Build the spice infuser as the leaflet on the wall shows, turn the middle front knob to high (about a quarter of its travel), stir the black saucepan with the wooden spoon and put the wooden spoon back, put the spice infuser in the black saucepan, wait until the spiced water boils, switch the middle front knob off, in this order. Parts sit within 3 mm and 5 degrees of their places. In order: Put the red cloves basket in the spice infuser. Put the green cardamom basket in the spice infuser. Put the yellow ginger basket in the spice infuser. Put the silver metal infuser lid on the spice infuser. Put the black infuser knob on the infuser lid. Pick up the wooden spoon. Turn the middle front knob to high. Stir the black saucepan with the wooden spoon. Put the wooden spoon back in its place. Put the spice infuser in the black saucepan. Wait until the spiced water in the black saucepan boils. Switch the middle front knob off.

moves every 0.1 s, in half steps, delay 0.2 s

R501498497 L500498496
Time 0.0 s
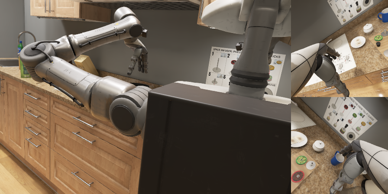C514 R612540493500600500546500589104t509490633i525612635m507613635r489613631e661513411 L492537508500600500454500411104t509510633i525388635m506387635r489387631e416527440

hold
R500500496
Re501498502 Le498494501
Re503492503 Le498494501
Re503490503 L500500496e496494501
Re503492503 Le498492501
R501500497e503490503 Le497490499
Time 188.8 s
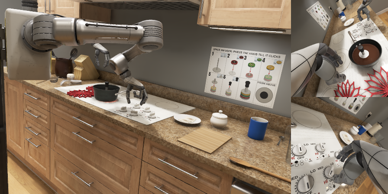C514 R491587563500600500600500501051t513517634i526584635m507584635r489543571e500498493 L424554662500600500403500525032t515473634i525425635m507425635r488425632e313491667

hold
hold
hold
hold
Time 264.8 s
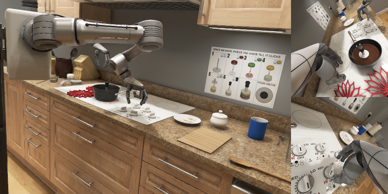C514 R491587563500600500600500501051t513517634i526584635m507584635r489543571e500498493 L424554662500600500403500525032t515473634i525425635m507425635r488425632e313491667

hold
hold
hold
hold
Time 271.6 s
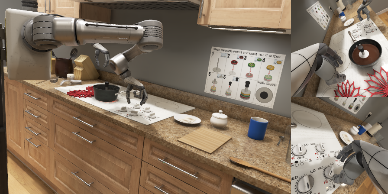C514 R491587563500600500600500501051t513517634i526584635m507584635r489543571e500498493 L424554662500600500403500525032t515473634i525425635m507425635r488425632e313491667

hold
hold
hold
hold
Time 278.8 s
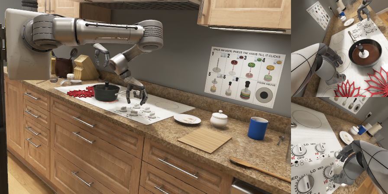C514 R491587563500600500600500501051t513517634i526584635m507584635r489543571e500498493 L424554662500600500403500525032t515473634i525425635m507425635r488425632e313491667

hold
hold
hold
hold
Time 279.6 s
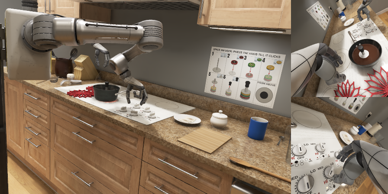C514 R491587563500600500600500501051t513517634i526584635m507584635r489543571e500498493 L424554662500600500403500525032t515473634i525425635m507425635r488425632e313491667

hold
hold
hold
hold
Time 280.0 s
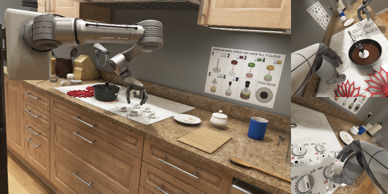C514 R491587563500600500600500501051t513517634i526584635m507584635r489543571e500498493 L424554662500600500403500525032t515473634i525425635m507425635r488425632e313491667

hold
hold
hold
hold
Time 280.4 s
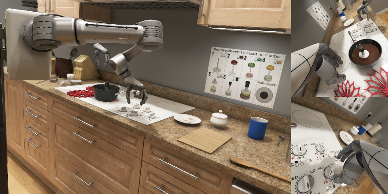C514 R491587563500600500600500501051t513517634i526584635m507584635r489543571e500498493 L424554662500600500403500525032t515473634i525425635m507425635r488425632e313491667

hold
hold
hold
hold
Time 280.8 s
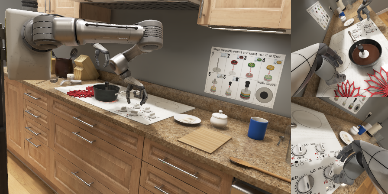C514 R491587563500600500600500501051t513517634i526584635m507584635r489543571e500498493 L424554662500600500403500525032t515473634i525425635m507425635r488425632e313491667

hold
hold
hold
hold
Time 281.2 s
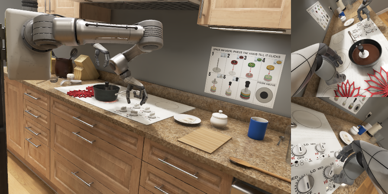C514 R491587563500600500600500501051t513517634i526584635m507584635r489543571e500498493 L424554662500600500403500525032t515473634i525425635m507425635r488425632e313491667

hold
hold
hold
hold
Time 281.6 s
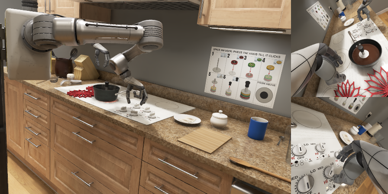C514 R491587563500600500600500501051t513517634i526584635m507584635r489543571e500498493 L424554662500600500403500525032t515473634i525425635m507425635r488425632e313491667

hold
hold
hold
hold
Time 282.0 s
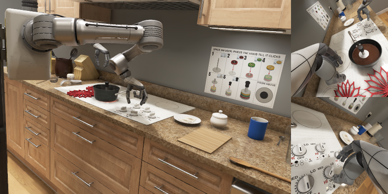C514 R491587563500600500600500501051t513517634i526584635m507584635r489543571e500498493 L424554662500600500403500525032t515473634i525425635m507425635r488425632e313491667

hold
hold
hold
hold
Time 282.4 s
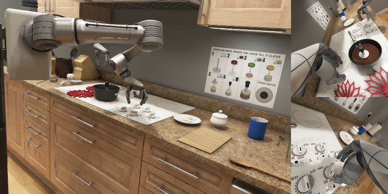C514 R491587563500600500600500501051t513517634i526584635m507584635r489543571e500498493 L424554662500600500403500525032t515473634i525425635m507425635r488425632e313491667

hold
hold
hold
hold
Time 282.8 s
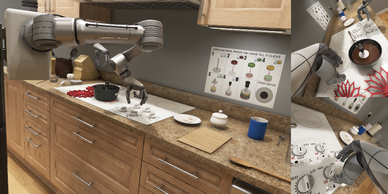C514 R491587563500600500600500501051t513517634i526584635m507584635r489543571e500498493 L424554662500600500403500525032t515473634i525425635m507425635r488425632e313491667

hold
hold
hold
hold
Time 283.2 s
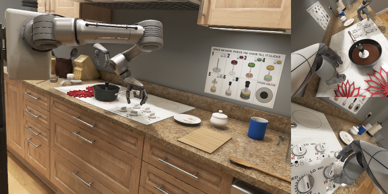C514 R491587563500600500600500501051t513517634i526584635m507584635r489543571e500498493 L424554662500600500403500525032t515473634i525425635m507425635r488425632e313491667

hold
hold
hold
hold
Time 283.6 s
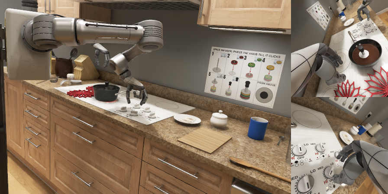C514 R491587563500600500600500501051t513517634i526584635m507584635r489543571e500498493 L424554662500600500403500525032t515473634i525425635m507425635r488425632e313491667

hold
hold
hold
hold
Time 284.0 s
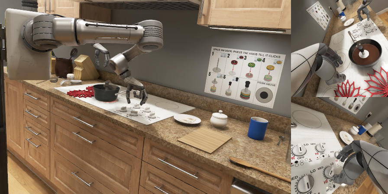C514 R491587563500600500600500501051t513517634i526584635m507584635r489543571e500498493 L424554662500600500403500525032t515473634i525425635m507425635r488425632e313491667

hold
hold
hold
hold
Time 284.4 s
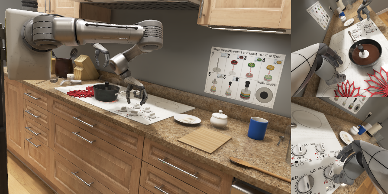C514 R491587563500600500600500501051t513517634i526584635m507584635r489543571e500498493 L424554662500600500403500525032t515473634i525425635m507425635r488425632e313491667

hold
hold
hold
hold
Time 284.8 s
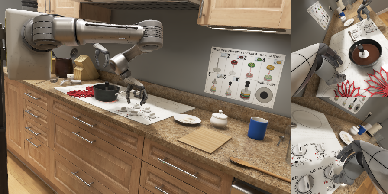C514 R491587563500600500600500501051t513517634i526584635m507584635r489543571e500498493 L424554662500600500403500525032t515473634i525425635m507425635r488425632e313491667

hold
hold
hold
hold
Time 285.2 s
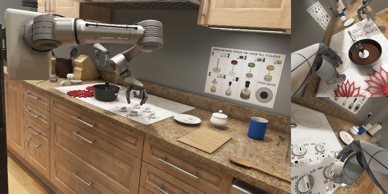C514 R491587563500600500600500501051t513517634i526584635m507584635r489543571e500498493 L424554662500600500403500525032t515473634i525425635m507425635r488425632e313491667

hold
hold
hold
hold
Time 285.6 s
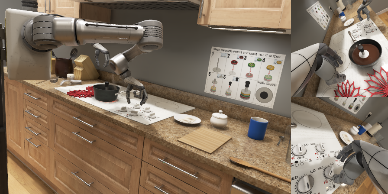C514 R491587563500600500600500501051t513517634i526584635m507584635r489543571e500498493 L424554662500600500403500525032t515473634i525425635m507425635r488425632e313491667

hold
hold
hold
hold
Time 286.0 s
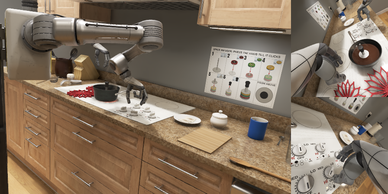C514 R491587563500600500600500501051t513517634i526584635m507584635r489543571e500498493 L424554662500600500403500525032t515473634i525425635m507425635r488425632e313491667

hold
hold
hold
hold
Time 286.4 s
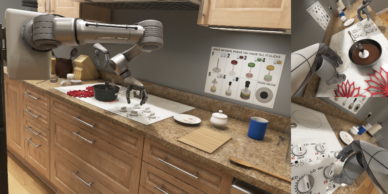C514 R491587563500600500600500501051t513517634i526584635m507584635r489543571e500498493 L424554662500600500403500525032t515473634i525425635m507425635r488425632e313491667

hold
hold
hold
hold
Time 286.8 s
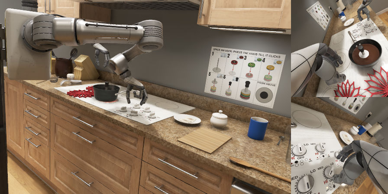C514 R491587563500600500600500501051t513517634i526584635m507584635r489543571e500498493 L424554662500600500403500525032t515473634i525425635m507425635r488425632e313491667

hold
hold
hold
hold
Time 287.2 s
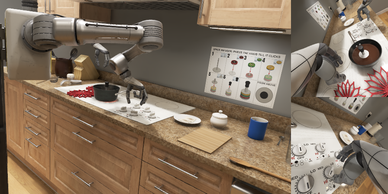C514 R491587563500600500600500501051t513517634i526584635m507584635r489543571e500498493 L424554662500600500403500525032t515473634i525425635m507425635r488425632e313491667

hold
hold
hold
hold
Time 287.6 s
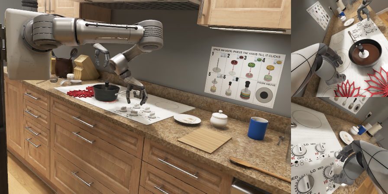C514 R491587563500600500600500501051t513517634i526584635m507584635r489543571e500498493 L424554662500600500403500525032t515473634i525425635m507425635r488425632e313491667

hold
hold
hold
hold
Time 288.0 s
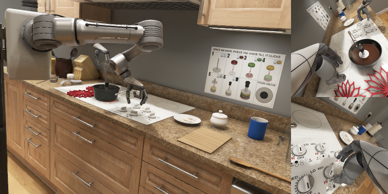C514 R491587563500600500600500501051t513517634i526584635m507584635r489543571e500498493 L424554662500600500403500525032t515473634i525425635m507425635r488425632e313491667

hold
hold
hold
hold
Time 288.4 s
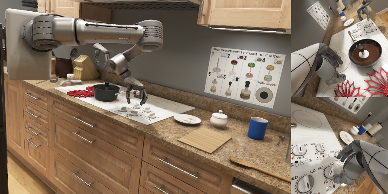C514 R491587563500600500600500501051t513517634i526584635m507584635r489543571e500498493 L424554662500600500403500525032t515473634i525425635m507425635r488425632e313491667

hold
hold
hold
hold
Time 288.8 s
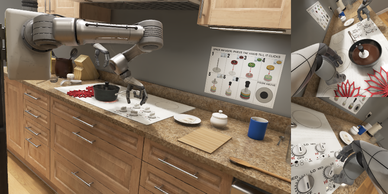C514 R491587563500600500600500501051t513517634i526584635m507584635r489543571e500498493 L424554662500600500403500525032t515473634i525425635m507425635r488425632e313491667

hold
hold
hold
hold
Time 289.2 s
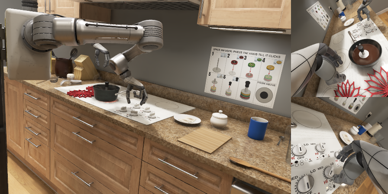C514 R491587563500600500600500501051t513517634i526584635m507584635r489543571e500498493 L424554662500600500403500525032t515473634i525425635m507425635r488425632e313491667

hold
hold
hold
hold
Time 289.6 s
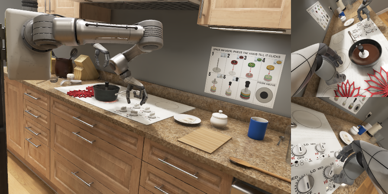C514 R491587563500600500600500501051t513517634i526584635m507584635r489543571e500498493 L424554662500600500403500525032t515473634i525425635m507425635r488425632e313491667

hold
hold
hold
hold
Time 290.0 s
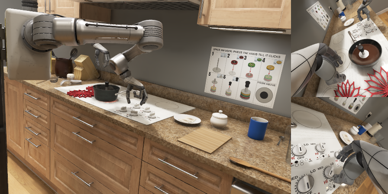C514 R491587563500600500600500501051t513517634i526584635m507584635r489543571e500498493 L424554662500600500403500525032t515473634i525425635m507425635r488425632e313491667

hold
hold
hold
hold
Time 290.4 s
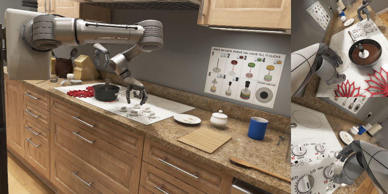C514 R491587563500600500600500501051t513517634i526584635m507584635r489543571e500498493 L424554662500600500403500525032t515473634i525425635m507425635r488425632e313491667

hold
hold
hold
hold
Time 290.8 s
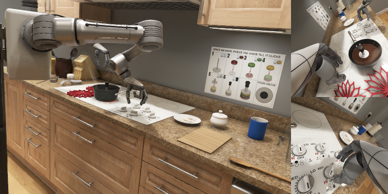C514 R491587563500600500600500501051t513517634i526584635m507584635r489543571e500498493 L424554662500600500403500525032t515473634i525425635m507425635r488425632e313491667

hold
hold
hold
hold
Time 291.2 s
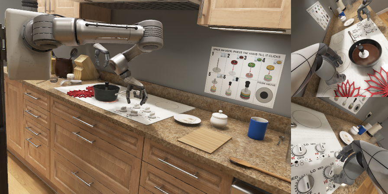C514 R491587563500600500600500501051t513517634i526584635m507584635r489543571e500498493 L424554662500600500403500525032t515473634i525425635m507425635r488425632e313491667

hold
hold
hold
hold
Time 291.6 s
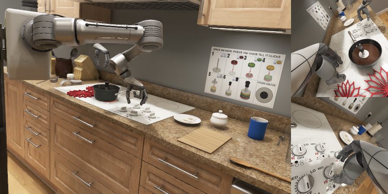C514 R491587563500600500600500501051t513517634i526584635m507584635r489543571e500498493 L424554662500600500403500525032t515473634i525425635m507425635r488425632e313491667

hold
hold
hold
hold
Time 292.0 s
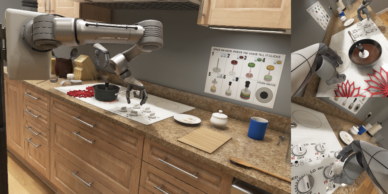C514 R491587563500600500600500501051t513517634i526584635m507584635r489543571e500498493 L424554662500600500403500525032t515473634i525425635m507425635r488425632e313491667

hold
hold
hold
hold
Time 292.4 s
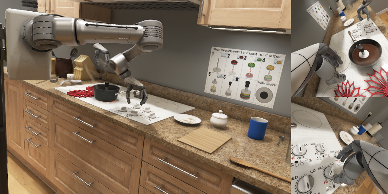C514 R491587563500600500600500501051t513517634i526584635m507584635r489543571e500498493 L424554662500600500403500525032t515473634i525425635m507425635r488425632e313491667

hold
hold
hold
hold
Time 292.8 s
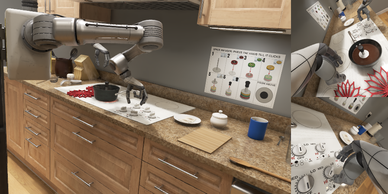C514 R491587563500600500600500501051t513517634i526584635m507584635r489543571e500498493 L424554662500600500403500525032t515473634i525425635m507425635r488425632e313491667

hold
hold
hold
hold
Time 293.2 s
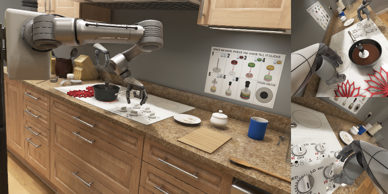C514 R491587563500600500600500501051t513517634i526584635m507584635r489543571e500498493 L424554662500600500403500525032t515473634i525425635m507425635r488425632e313491667

hold
hold
hold
hold
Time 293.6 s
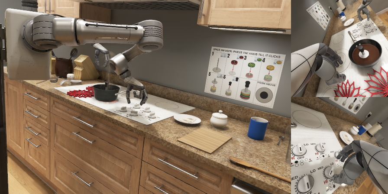C514 R491587563500600500600500501051t513517634i526584635m507584635r489543571e500498493 L424554662500600500403500525032t515473634i525425635m507425635r488425632e313491667

hold
hold
hold
hold
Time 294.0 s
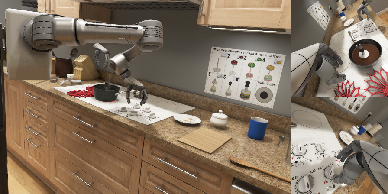C514 R491587563500600500600500501051t513517634i526584635m507584635r489543571e500498493 L424554662500600500403500525032t515473634i525425635m507425635r488425632e313491667

hold
hold
hold
hold
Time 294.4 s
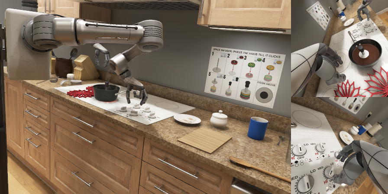C514 R491587563500600500600500501051t513517634i526584635m507584635r489543571e500498493 L424554662500600500403500525032t515473634i525425635m507425635r488425632e313491667

hold
hold
hold
hold
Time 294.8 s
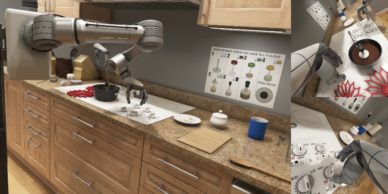C514 R491587563500600500600500501051t513517634i526584635m507584635r489543571e500498493 L424554662500600500403500525032t515473634i525425635m507425635r488425632e313491667

hold
hold
hold
hold
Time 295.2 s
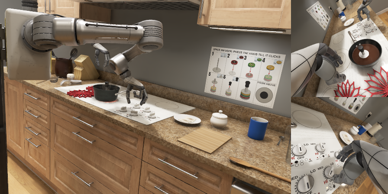C514 R491587563500600500600500501051t513517634i526584635m507584635r489543571e500498493 L424554662500600500403500525032t515473634i525425635m507425635r488425632e313491667

hold
hold
hold
hold
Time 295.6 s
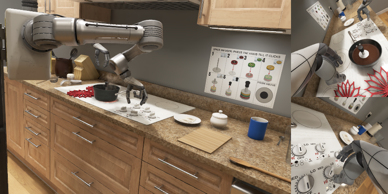C514 R491587563500600500600500501051t513517634i526584635m507584635r489543571e500498493 L424554662500600500403500525032t515473634i525425635m507425635r488425632e313491667

hold
hold
hold
hold
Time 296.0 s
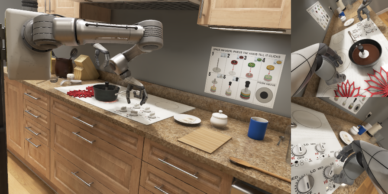C514 R491587563500600500600500501051t513517634i526584635m507584635r489543571e500498493 L424554662500600500403500525032t515473634i525425635m507425635r488425632e313491667

hold
hold
hold
hold
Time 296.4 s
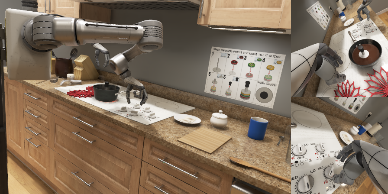C514 R491587563500600500600500501051t513517634i526584635m507584635r489543571e500498493 L424554662500600500403500525032t515473634i525425635m507425635r488425632e313491667

hold
hold
hold
hold
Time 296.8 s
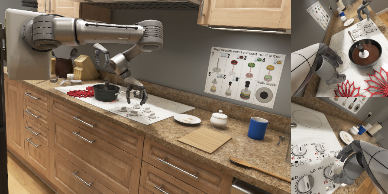C514 R491587563500600500600500501051t513517634i526584635m507584635r489543571e500498493 L424554662500600500403500525032t515473634i525425635m507425635r488425632e313491667

hold
hold
hold
hold
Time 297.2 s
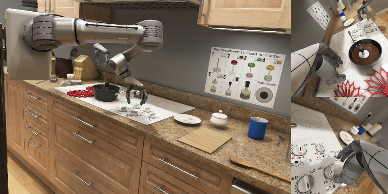C514 R491587563500600500600500501051t513517634i526584635m507584635r489543571e500498493 L424554662500600500403500525032t515473634i525425635m507425635r488425632e313491667

hold
hold
hold
hold
